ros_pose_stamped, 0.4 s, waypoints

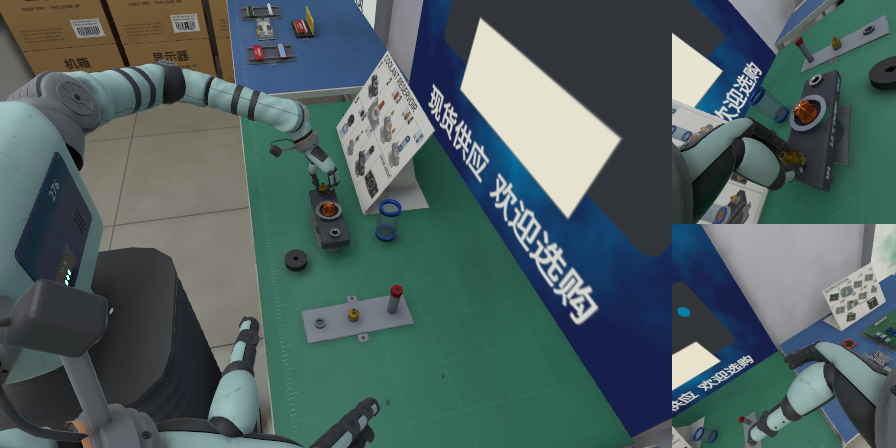R 363 -302 528, 44 75 -48, 70 -63 -33, 81, tips 13 -10 103, 18 89 104, 3 90 105. L 509 357 85, 0 0 -100, -77 64 0, 12, tips 18 -27 104, 16 -55 106, 3 -49 104. Base. Camera 352 -412 801, 17 65 -74, 98 -22 3
right_pose: {position: {x: 0.3634, y: -0.3019, z: 0.5284}, orientation: {x: -0.816, y: -0.275, z: -0.384, w: 0.332}}
right_gripper: {position: 0.0806}
right_thumb: {thumb_x: 0.0126, thumb_y: -0.0103, thumb_z: 0.1033}
right_index: {index_x: 0.0178, index_y: 0.0890, index_z: 0.1043}
right_middle: {middle_x: 0.0034, middle_y: 0.0896, middle_z: 0.1053}
left_pose: {position: {x: 0.5085, y: 0.3570, z: 0.0848}, orientation: {x: 0.427, y: -0.904, z: 0.001, w: 0.001}}
left_gripper: {position: 0.0125}
left_thumb: {thumb_x: 0.0178, thumb_y: -0.0270, thumb_z: 0.1038}
left_index: {index_x: 0.0164, index_y: -0.0554, index_z: 0.1059}
left_middle: {middle_x: 0.0034, middle_y: -0.0487, middle_z: 0.1038}
base: {forward: 0.0000, left: 0.0000, turn_left: 0.000}

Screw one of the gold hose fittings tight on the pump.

right_pose: {position: {x: 0.3631, y: -0.3019, z: 0.5285}, orientation: {x: -0.816, y: -0.275, z: -0.384, w: 0.333}}
left_pose: {position: {x: 0.5078, y: 0.3550, z: 0.0856}, orientation: {x: 0.237, y: -0.972, z: -0.002, w: 0.002}}
left_gripper: {position: 0.0000}
left_thumb: {thumb_x: 0.0137, thumb_y: -0.0561, thumb_z: 0.0887}
left_index: {index_x: 0.0167, index_y: -0.0320, index_z: 0.0958}
left_middle: {middle_x: 0.0043, middle_y: -0.0384, middle_z: 0.0979}
base: {forward: -0.0001, left: 0.0001, turn_left: 0.000}
